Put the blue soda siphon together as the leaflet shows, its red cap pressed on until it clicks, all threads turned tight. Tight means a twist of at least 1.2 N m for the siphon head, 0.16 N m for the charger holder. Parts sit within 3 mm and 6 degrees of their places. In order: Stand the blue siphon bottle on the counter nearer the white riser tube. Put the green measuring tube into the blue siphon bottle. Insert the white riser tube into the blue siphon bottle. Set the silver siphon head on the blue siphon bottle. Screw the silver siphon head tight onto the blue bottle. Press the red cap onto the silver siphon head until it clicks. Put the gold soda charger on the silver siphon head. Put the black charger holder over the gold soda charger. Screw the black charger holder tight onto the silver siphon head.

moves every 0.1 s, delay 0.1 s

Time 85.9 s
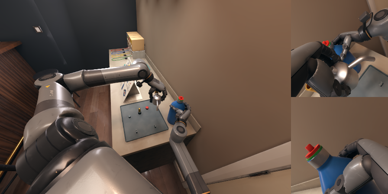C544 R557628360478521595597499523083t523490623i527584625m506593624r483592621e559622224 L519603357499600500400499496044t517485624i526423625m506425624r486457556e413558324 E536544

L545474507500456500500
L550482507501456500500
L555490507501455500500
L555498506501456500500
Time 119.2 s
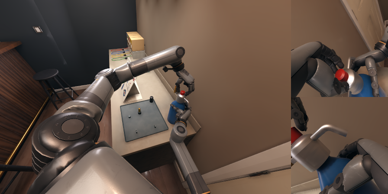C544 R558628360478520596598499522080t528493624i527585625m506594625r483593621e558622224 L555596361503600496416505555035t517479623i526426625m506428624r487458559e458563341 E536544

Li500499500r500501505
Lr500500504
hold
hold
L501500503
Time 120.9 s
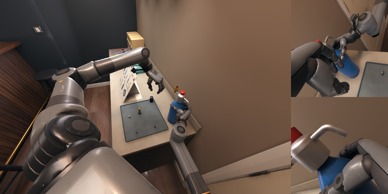C544 R558627360478520595597499522080t528493624i527585625m506594625r483593621e558622224 L512603371503600498410503543033t517478623i526428625m506428624r487460567e422557331 E536544

L461554512501495502500
L462553511501495501500
L466549510500495501500
L473543508500496501500e494507494
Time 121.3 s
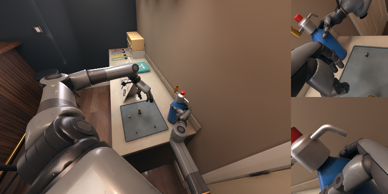C544 R558627360478520595597499522080t528493624i527585625m506594625r483593621e558622224 L494626375501600500407501536034t517478623i526428625m506428624r487460567e414560325 E536544

L485534506
L495524504500499500500
L500513503
L501505502
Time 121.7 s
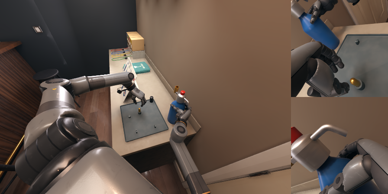C544 R558627360478520595597499522080t528493624i527585625m506594625r483593621e558622224 L486641376501600500405501532034t517478623i526428625m506428624r487460567e413564323 E536544

hold
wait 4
L502501502
hold
hold
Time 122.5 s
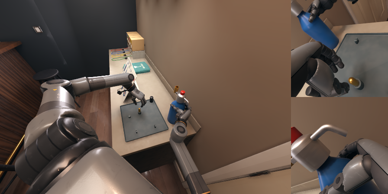C544 R558627360478520596597499522080t528493624i527585625m506594625r483593621e558622224 L486641376501600500405501532034t517478623i526428625m506428624r487460567e413564323 E536544

hold
L501512503500500501500
L501523503
L501529503
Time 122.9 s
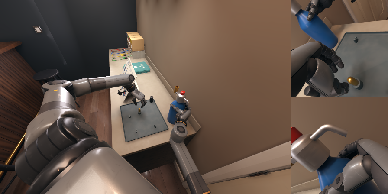C544 R558627360478520596597499522080t528493624i527585625m506594625r483593621e558622224 L486644376500600500405500532034t517478623i526428625m506428624r487460567e413565323 E536544

L500530503t500498500i500504500m500502500
L501526502t500496500i500505500m500505500
L501519502t500496500
L501511502t500496500m500502500
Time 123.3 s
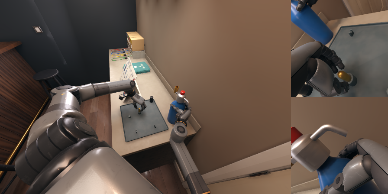C544 R558627360478520595597499522080t528493624i527585625m506594625r483593621e558622224 L486655376500600500405500532028t517476623i525432625m506431624r487460567e416572323 E536544

Lt501487497i499507498m500505498r500500498
Lt499500500i500501500m500501500r500501500
Lt500494499i500504499m500504499r500500499
Lt499506502i500496501m500498502r500500501
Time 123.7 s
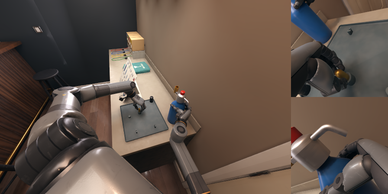C544 R558627360478520596597499522080t528493624i527585625m506594625r483593621e558622224 L486657376500600500405500532018t517469622i525436624m506434624r487460566e416573323 E536544

Li500497500m500498501
Lt500504501
Li500499500m500499500
hold
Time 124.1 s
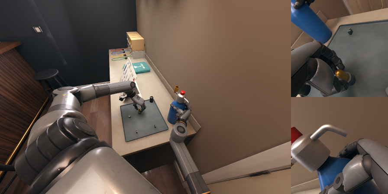C544 R558627360478520596597499522080t528493624i527585625m506594625r483593621e558622224 L486657376500600500405500532024t517473624i525433624m506433625r487460566e416573323 E536544

hold
hold
hold
Lt500495500i500504500m500505500
hold
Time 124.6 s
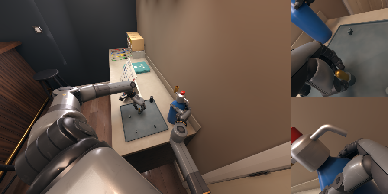C544 R558627360478520596597499522080t528493624i527585625m506594625r483593621e558622224 L486657376500600500405500532023t517473624i525433625m506433625r487460566e416573323 E536544

Lt500495500i500505500m500505500
Lt500495500i500505500m500506500
Lt500495500i500505500m500506500
Lt500500499i500500499m500506500
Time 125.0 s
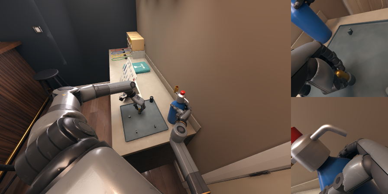C544 R558627360478520596597499522080t528493624i527585625m506594625r483593621e558622224 L486657376500600500405500532012t517468624i525438625m506441625r487460566e416573323 E536544

Lt500501500i500499500m500506500
Lt501495499i500503499m500501499
Lt501488497i499507499m500502498r500500498
Lt501485496i499508498m500504497r500500497
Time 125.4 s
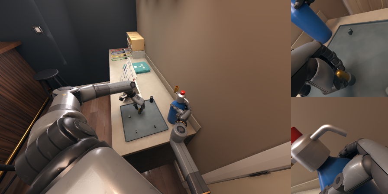C544 R558627360478520596597499522080t528493624i527585625m506594625r483593621e558622224 L486657376500600500405500532010t517468624i525438625m506444625r487460566e416573323 E536544

Lt501488497
Li499509498r500500497
L501497503t502489497i499509497r500500497
L501486503t502488496
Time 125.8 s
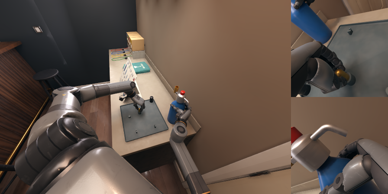C544 R558627360478520596597499522080t528493624i527585625m506594625r483593621e558622224 L486656376500600500405500532008t516466624i525438625m506445624r487460562e416573323 E536544

L501475503r500500497e493482500
L501466502t502487496e492475501
L503462503i499509497r500499497e492477499
L506460503i499510497e495480500
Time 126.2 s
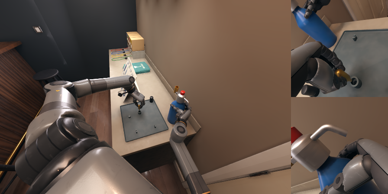C544 R558627360478520596597499522080t528493624i527585625m506594625r483593621e558622224 L486644376500600501405500532008t516466624i525438625m506445624r487460560e414566323 E536544

L511458502499501500500t502487496r500499498
L520454502500503500500t502486496r500499498
L527451503500504500500
L532449503499505500500m500504498r500499499
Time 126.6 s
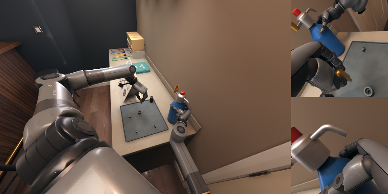C544 R558628360478520596597499522080t528493624i527585625m506594625r483593621e558622224 L492624376500600501406500534008t516466624i525438625m506445624r487458557e413558324 E536544

L534449502499505500500
L534449502499504501500t503485495i499511496e521495515
L534449502499504501500e524493516
L535449503500505500500
